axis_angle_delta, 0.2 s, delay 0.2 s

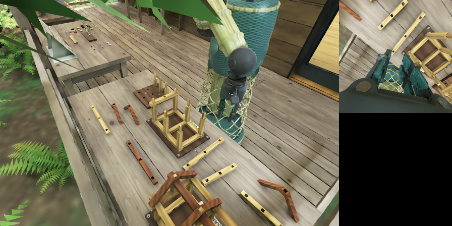R 774 18 234, 0 0 -100, -15 -99 0, 30. Base. Camera 1353 -12 743, -68 -26 -69, -35 94 0

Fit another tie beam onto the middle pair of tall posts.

position: 0.0 0.0 0.0; rotation: 0.24 -0.97 -0.01 0.1
base: 0.0 0.0 12.9
